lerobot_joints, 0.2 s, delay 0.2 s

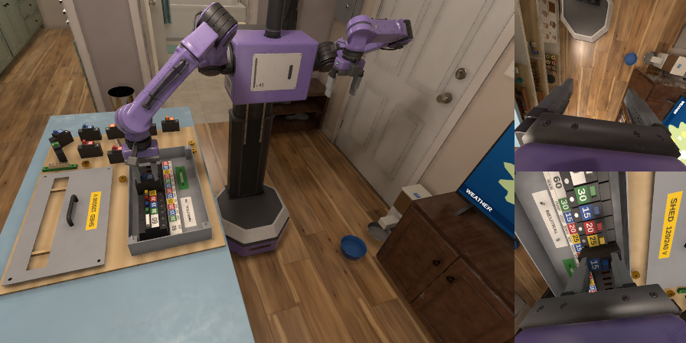R joints 131 -1 -48 103 63 -59 124, 412 -514 946, 0 0 -100, 1 -100 0, 39. L joints 148 65 67 137 -14 -116 108, 301 197 1135, 0 0 -100, 0 100 0, 94. Torso joints 765. Base. Camera 1115 -430 1562, -70 28 -66, 30 95 9
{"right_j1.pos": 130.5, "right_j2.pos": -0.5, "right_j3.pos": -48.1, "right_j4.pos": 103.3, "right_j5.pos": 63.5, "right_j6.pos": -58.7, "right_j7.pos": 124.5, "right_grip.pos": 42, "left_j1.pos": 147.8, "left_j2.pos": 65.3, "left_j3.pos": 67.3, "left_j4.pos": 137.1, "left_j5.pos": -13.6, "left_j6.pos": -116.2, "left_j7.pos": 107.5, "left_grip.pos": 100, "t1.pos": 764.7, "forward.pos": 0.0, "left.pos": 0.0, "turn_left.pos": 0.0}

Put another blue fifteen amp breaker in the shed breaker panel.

{"right_j1.pos": 125.6, "right_j2.pos": 2.3, "right_j3.pos": -45.1, "right_j4.pos": 102.0, "right_j5.pos": 65.5, "right_j6.pos": -53.1, "right_j7.pos": 120.6, "right_grip.pos": 31, "left_j1.pos": 147.7, "left_j2.pos": 65.4, "left_j3.pos": 67.3, "left_j4.pos": 137.3, "left_j5.pos": -13.7, "left_j6.pos": -116.2, "left_j7.pos": 107.5, "left_grip.pos": 100, "t1.pos": 765.2, "forward.pos": 0.0, "left.pos": 0.0, "turn_left.pos": 0.0}
